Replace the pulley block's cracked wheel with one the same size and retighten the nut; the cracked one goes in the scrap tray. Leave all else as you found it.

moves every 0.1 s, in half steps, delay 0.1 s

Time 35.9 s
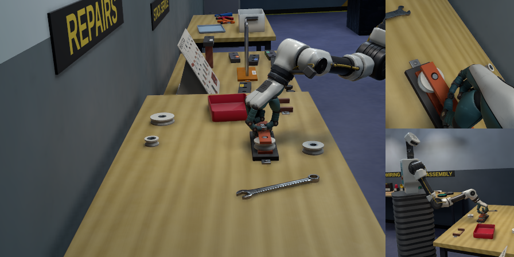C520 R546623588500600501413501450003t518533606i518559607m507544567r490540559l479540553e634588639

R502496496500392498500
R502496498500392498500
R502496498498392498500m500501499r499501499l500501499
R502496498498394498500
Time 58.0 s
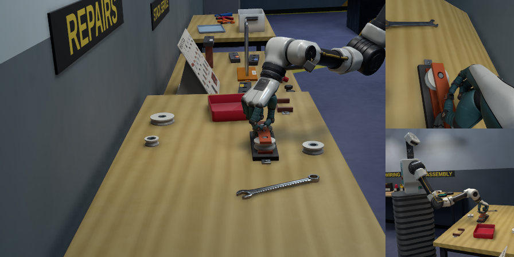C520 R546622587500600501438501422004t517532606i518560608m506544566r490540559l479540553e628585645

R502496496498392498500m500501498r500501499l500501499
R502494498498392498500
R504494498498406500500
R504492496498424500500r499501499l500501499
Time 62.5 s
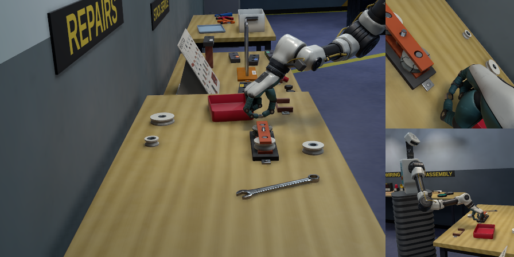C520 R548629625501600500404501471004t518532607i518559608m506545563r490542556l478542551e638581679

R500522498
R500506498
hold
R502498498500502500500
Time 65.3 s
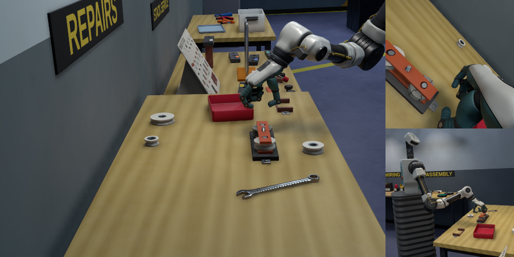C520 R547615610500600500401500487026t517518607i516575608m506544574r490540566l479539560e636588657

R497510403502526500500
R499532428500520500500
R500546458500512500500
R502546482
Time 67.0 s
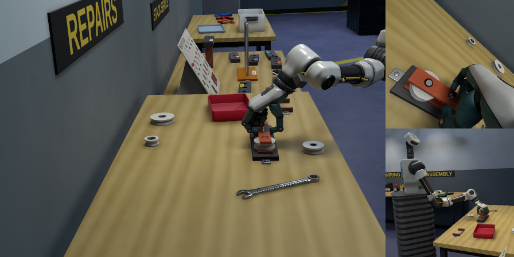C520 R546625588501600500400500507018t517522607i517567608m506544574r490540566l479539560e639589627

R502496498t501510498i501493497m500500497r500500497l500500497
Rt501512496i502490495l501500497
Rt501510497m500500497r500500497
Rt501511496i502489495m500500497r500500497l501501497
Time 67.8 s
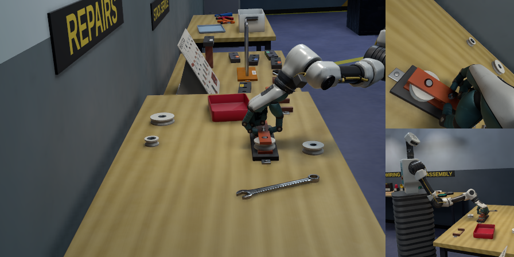C520 R546625588501600500400501507014t517526606i518565607m507544568r490540561l479540555e639589627

Rm500500497r500501497l500500498
hold
R502496500500500502500
R502494500m500501498r500501499l500501499
R502492500
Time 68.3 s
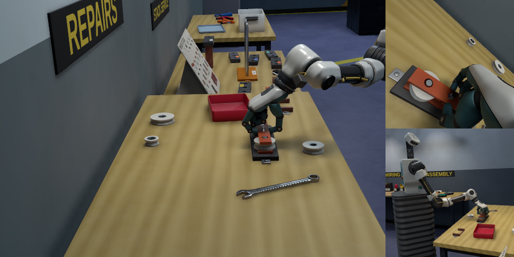C520 R546625588500600500400500506014t517526607i518566608m507544565r490541557l479540552e639589627

R502488498
R502484498r499501499l500501499
R502478498
R502468500
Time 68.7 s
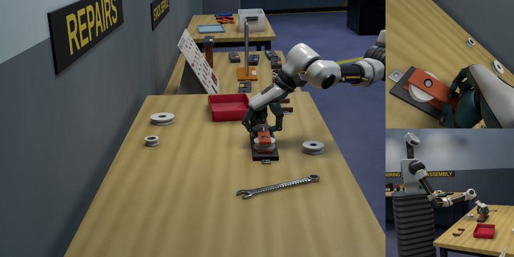C520 R546624588500600500400500507014t517526607i517566608m507545563r490541557l478541551e639589627

R500454500
R485452507
R462460517
R443476527
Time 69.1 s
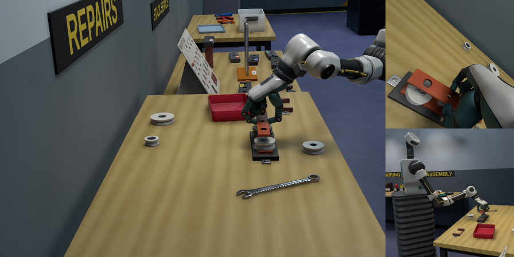C520 R545617588500600500400500506014t517526607i517566608m507545563r490542556l478542551e637588627

R435488530
R433496530
R433498528
R433500528
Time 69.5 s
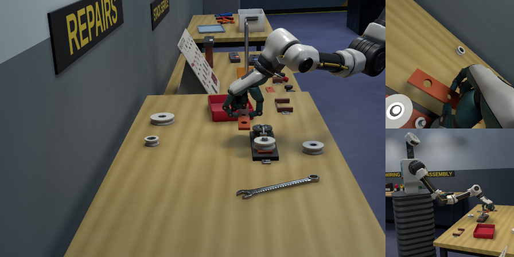C520 R531615594500600500400500506014t517526607i517566608m507545563r490542556l478542551e626583629

R435504528
R443516527
R458538520
R475556512
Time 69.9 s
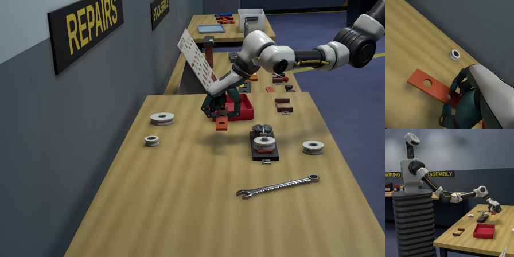C520 R516619600500600500400500506014t517526607i517566608m507545563r490542556l478542551e615575629

R492566503
R502562498
R506548497
R504528498
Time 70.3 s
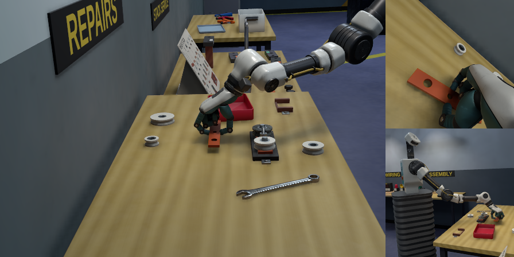C520 R514631601500600500400500507014t517526607i517566608m507545563r490542556l478542551e614573626

R504510500
hold
hold
hold
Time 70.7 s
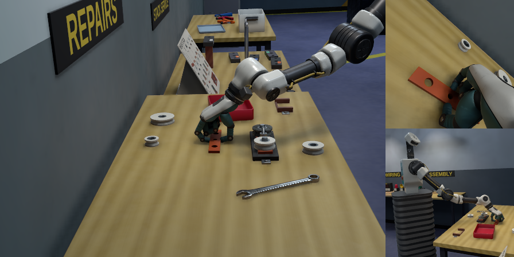C520 R514635601500600500400500506014t517526607i517566608m507545563r490542556l478542551e614572625

R504498500t500507497i501491497r500501500
Rt500503499i500497499
Rt500499500i500501500r500499500
Rt500496500i500503500r500499500
Rt500494501i500505500
Rt498488502i498514501m500499505r500500503l500498504
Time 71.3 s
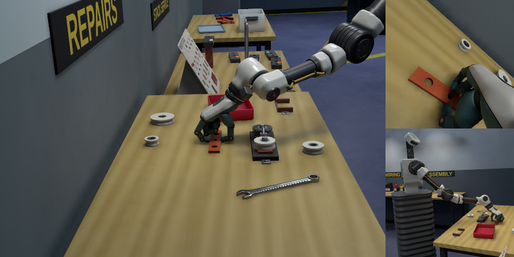C520 R514635601500600500400500506017t517524607i517568607m507545563r490541556l478542551e614572625

Rt497487503i497515502m500498507r500499504l500499503
Rt497487502i497514501m500498508r500499507l501498506
Rt498490502i498509501m500500506l501499504
Ri499504500m500501504r500500504l500500503
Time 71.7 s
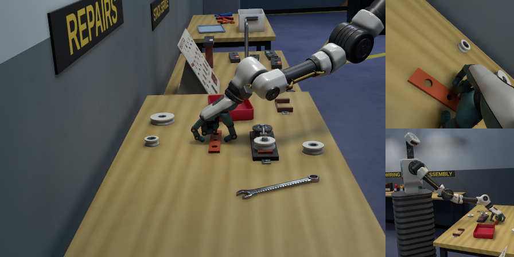C520 R514635601500600500400500506037t514512609i515585609m507543571r490540563l479539556e614572625

Rt500495501i500496500r500500502l500500502
Ri501494500m500500502r500500502l500500502
R506500501t501497502i501494500r500500502
R508486501t502498502
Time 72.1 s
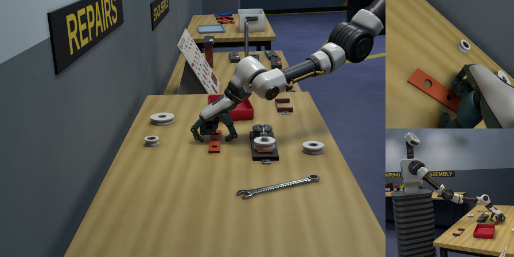C520 R514635601500600500400500506037t514510609i515581609m507544574r490540565l478539559e613572625

R506466501
R504440500t502503499
R504420500t500505498
R512410499496504502500t500505498
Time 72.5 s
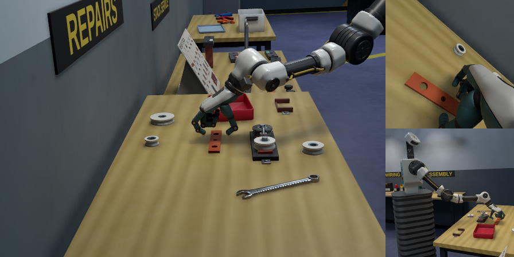C520 R514627601500600500400500507036t516510610i516579609m507543574r490540566l478539559e615574627

R524412500490508503500
R538430502483514506500
R548452503477520508500
R554472503475522508500
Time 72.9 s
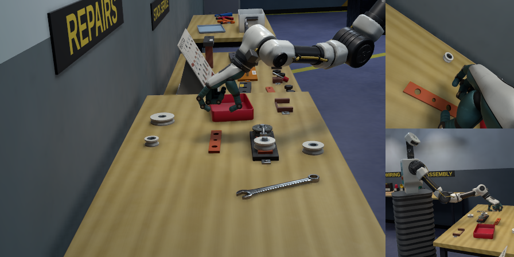C520 R519612601496600492401497514032t516514609i516579609m507543574r490540566l478539559e617577633

R554480501475520506500
R548486501477518506500
R542488500479516506500
R528492501487512505500
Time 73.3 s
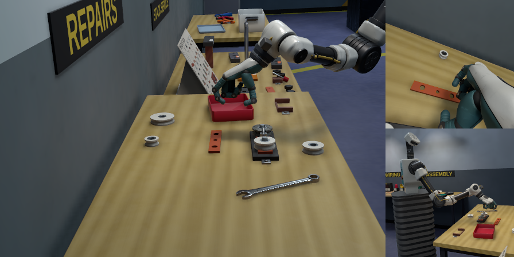C520 R529608601489596476404496529032t516514609i516579609m507543574r490540566l478539559e626584642

hold
hold
hold
hold
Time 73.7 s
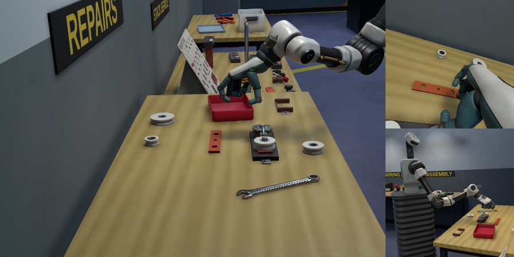C520 R531608601486595473405496532032t516514609i516579609m507543574r490540566l478539559e629586644

hold
Rt500499503i500503505m499500504
Rt502492511i502512513m499505522
Rt500483515i502521515m498528544
Rt500477511i504522509m499552544
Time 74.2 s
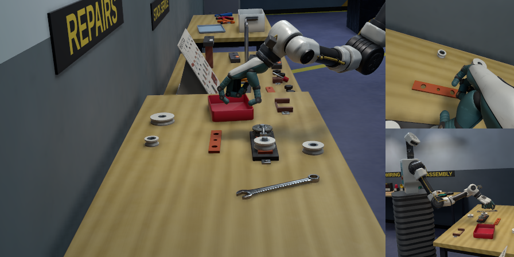C520 R531608601486595473405496532041t517510616i516588619m506544588r490540566l478539559e629586644

Rt499482504i506510503m498551528
Rt500491500i506505499m503538508
Rt499496499m502519501
hold
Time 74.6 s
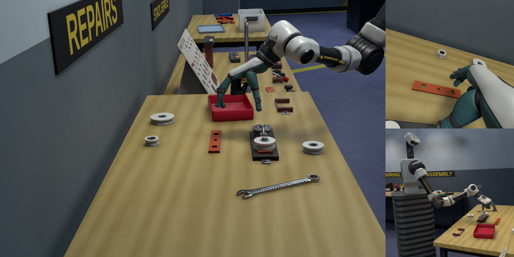C520 R531608601486595473405496532096t516489623i522603625m504597625r490540566l478539559e629586644

R506498501498500500500t499509501i501493501m501493500
R524502500490508503500t500516502i500483502m500489500
R544504500479518506500t500515501i500484501m500489500
R558506501473524510500t500505501i500496501m500499500
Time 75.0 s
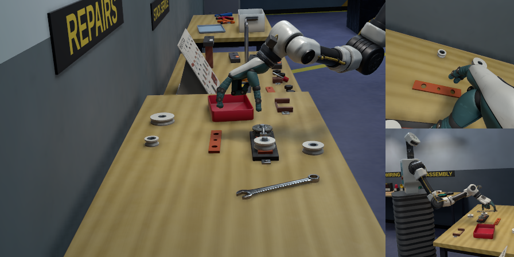C520 R532608601485594471406496534087t515496624i524598625m506598626r490540566l478539559e630586646

R560508502473524510500t500504500i500499500m500497500r500500499
R558518501473522510500i500498500m500496500r500500501
R550530501477520508500t500501499i500497499
R534548499484512504500t500501500i500498500m500495500r500500501
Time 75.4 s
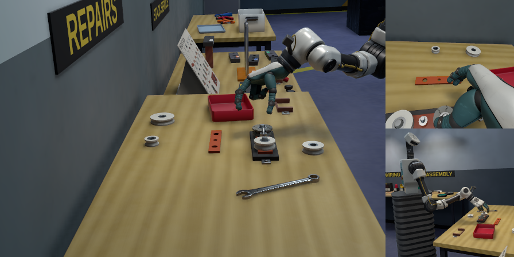C520 R543610601473586457413498550072t515504625i524590626m506593626r490540566l478539559e643592651

R516558498492506501500t500505500i500498500r500500499
R504556498t500501500i500499500r500500499
R502544498t500506500i500496500m500498500r500500499
R502524498t500498500i500501500m500500499
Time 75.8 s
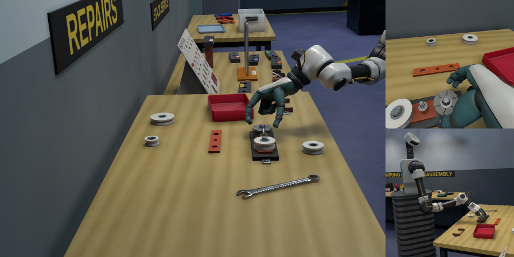C520 R548621600469582452417500555065t515507625i524588625m506588626r490540566l478539559e651594652

Ri500501500
R500496500m500501500r500500501
hold
hold
hold
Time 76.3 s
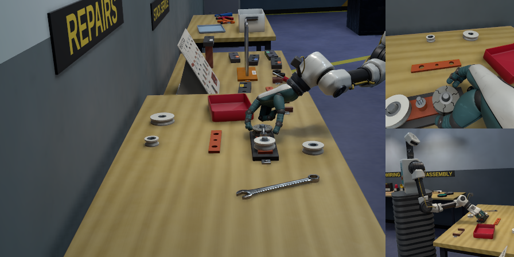C520 R547625601469582452417501555067t515506625i524588625m506589625r490540566l478539559e652594652

hold
R500496496
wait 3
Rt500503500i500495500m500495500
hold
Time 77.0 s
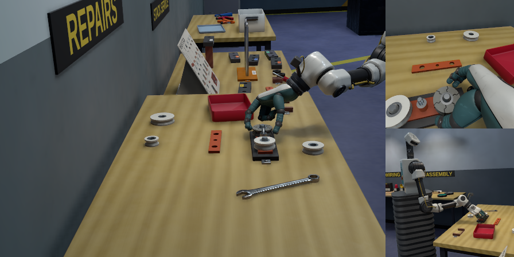C520 R547624600469582452417500555067t515506625i524588625m506589625r490540566l478539559e652594652

Ri500495500m500495500
Rt500503500i500495500m500495500
Ri500495500m500495500
Rt500503500i500495500m500495500
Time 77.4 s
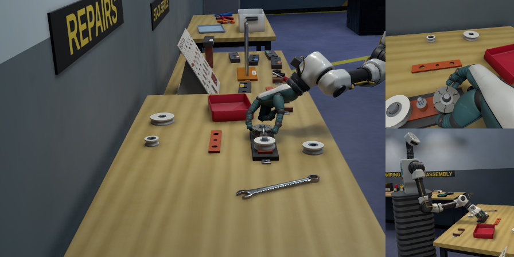C520 R547624600469582452417500555059t515509625i524582625m506583625r490540566l478539559e652594652

Rt500503500i500495500m500495500
Rt500503500i500495500m500495500
Rt500500499i500499500m500499500
Rt500505499i500498499m500498499r500500499
Rt500510499i499496499m500496498r500500497l501500497
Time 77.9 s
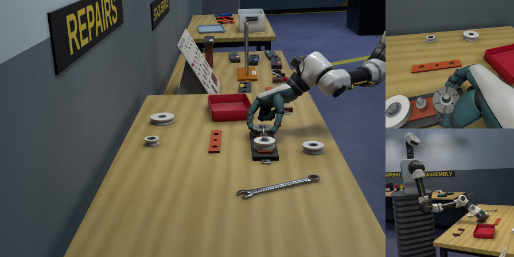C520 R547624600469582452417500555052t516510624i524578626m506578626r490540566l478539559e652594652

Rt500513499i499494499m500494498
Rr500500497
Rt501513499i500492499m500492499r500500497l501501498
Rr500500497l501501498
Rr500500497l500500498
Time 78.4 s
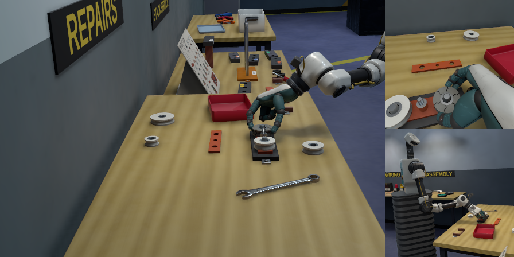C520 R547624600469582452417501555050t515512624i524577625m506577625r490540562l479540556e652594652

Rr500500497l500500498
hold
Rr500501497l500501498
hold
R502490500
R502478500r500501499l500501499
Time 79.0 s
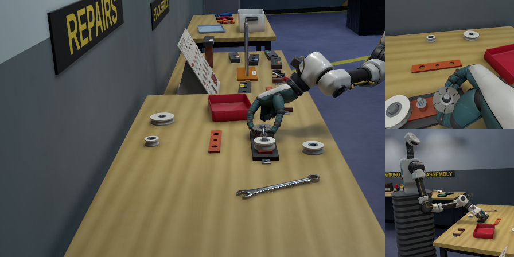C520 R547624600469582452417501555050t515512624i524577625m506577625r490541558l479541552e652594652

R502462498
R502450498
R502442498r499501499
R502440498
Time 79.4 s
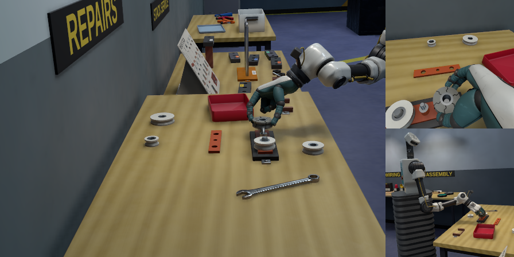C520 R547616600469582452417500555050t515512624i524577625m506577625r490542557l478542551e650593652

R502454498
R502474500
hold
hold
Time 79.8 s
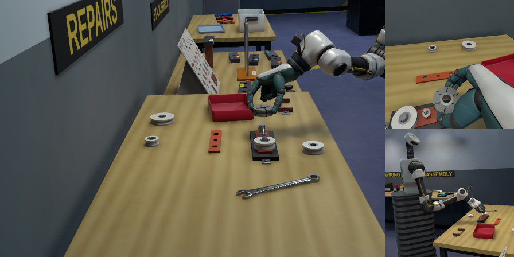C520 R547610600469582452417500555050t515512624i524577625m506577625r490542556l478542551e648593653

hold
R491498527500506500500
R480498560500514500500
R472500588500520500500
R471500598500522500500
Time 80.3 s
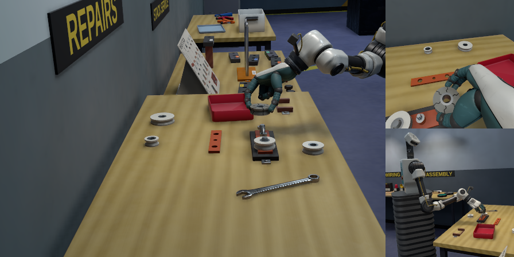C520 R545610606467582454419501559050t515512624i524577625m506577625r490542556l478542551e646591658

R468500603502524498500
R468500605502524498500
R468500603502524498500
R468500605502524498500
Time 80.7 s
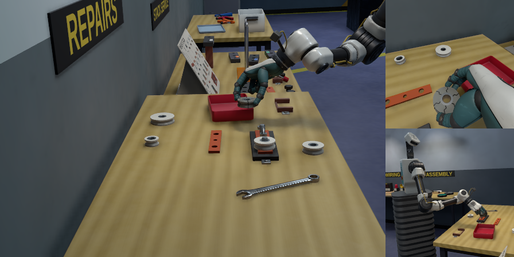C520 R538611627461583460430501571050t515512624i524577625m506577625r490542556l478542551e640583676

R466498603500524500500
R466500603500524500500
R468500601502524498500
R469502597502524498500
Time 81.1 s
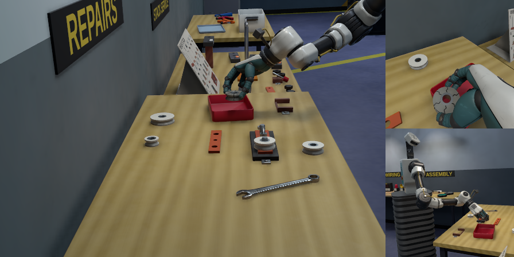C520 R531612650455583467443501582050t515512624i524577625m506577625r490542556l478542551e633570691

R475512578502520500500t502514499i499493499r500501499
R483522557500514500500
R493518528
hold
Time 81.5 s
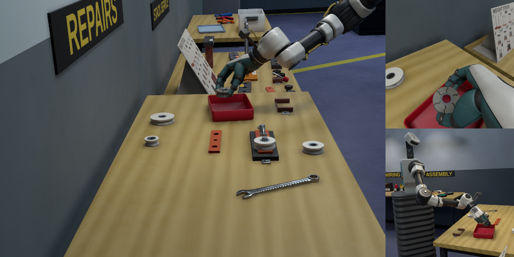C520 R525615667451583474455501589050t516512624i524577625m506577625r490543556l478542551e630563696

R502496498502500500500
hold
hold
R500516498
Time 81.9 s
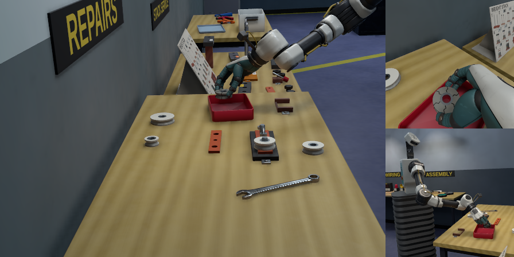C520 R525616668451584475455501589050t516512625i524577625m506577625r490543556l478542551e630564695

R500538498502500500500
R502550498
R502546498504500502500
R502536498
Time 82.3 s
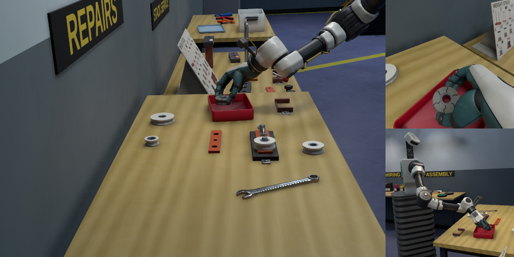C520 R525623668452584475455500589050t516512625i524577625m506577625r490543556l478542551e632570691

R502526498
R502512498
R502502498
hold
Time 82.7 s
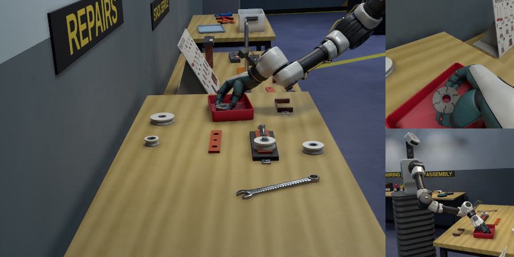C520 R525629668451584476455499589050t516512625i524577625m506577625r490543556l478542551e634574686

hold
Rt500507500i500496500m500496499
Rt499500500i500499500m499500500
Rt500498500i500502500m500502500
Rt500496500i500504500m500505500
Rt500493500i500510500m500511500r500499502l500499501
Rt499494500m500512500r501497503l500500503
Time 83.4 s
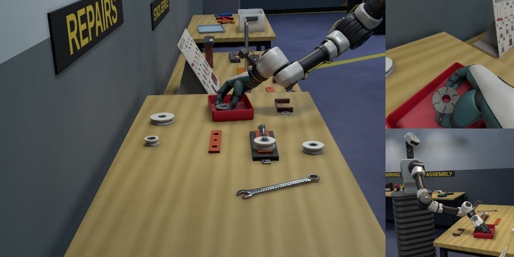C520 R525629668451584476455499589054t516509625i524579625m507578625r490543556l478542551e634574686

Rt499498500m500512500r500498506l500499504
Rt499501500m499508500r500499504l501497504
Rt499502500r500500503l501498505
Rr500500502
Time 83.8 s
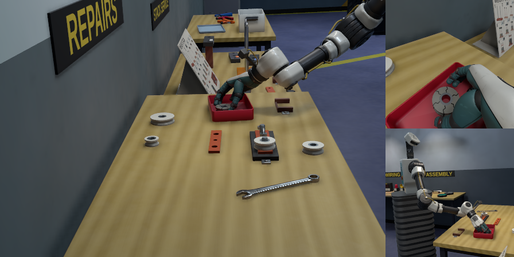C520 R525629668451584476455499589069t516505625i524587625m507590625r490540561l478540555e634574686

R500488498m499501501r500500502
R500466498m499500501r500500502l500500502
R500438498m500497501r500500502
R500414498m500496500r500500502
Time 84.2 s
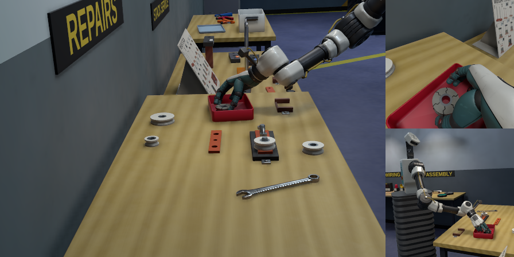C520 R525627668451584476455499589069t515506625i524587625m506592625r490540563l479539559e634573688

R509418485500492500500m501496500r500500502
R522438462500480500500
R536466441498468498500
R539486431498462498500
